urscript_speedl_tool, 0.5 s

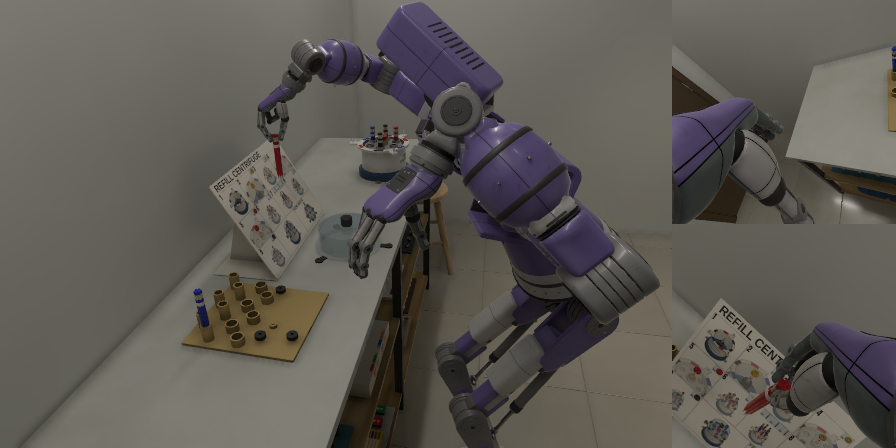R -191 394 1323, -1 100 0, -100 -1 7, 9, tips 15 35 125, 25 60 125, 6 58 125, -10 43 56. L 54 391 663, 0 100 0, 91 0 41, 96, tips 15 12 123, 21 -106 124, 4 -106 125, -13 -107 122. Base. Camera 731, -3 45 89, 100 7 0

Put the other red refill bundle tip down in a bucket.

speedl(in_tool([-0.217, -0.092, 0.023, 0.01, 0.00, 0.32]), a=5) # right
rq_move(255) # right
set_thumb([0.000, 0.000, 0.000]) # right
set_index([0.000, 0.000, 0.000]) # right
set_middle([0.000, 0.000, 0.000]) # right
set_ring([0.000, 0.000, 0.000]) # right
speedl(in_tool([0.000, 0.000, 0.000, 0.00, 0.00, 0.00]), a=5) # left
rq_move(0) # left
set_thumb([0.000, 0.000, 0.000]) # left
set_index([0.000, 0.000, 0.000]) # left
set_middle([0.000, 0.000, 0.000]) # left
set_ring([0.000, 0.000, 0.000]) # left
set_base([0.000, 0.000, 0.000])
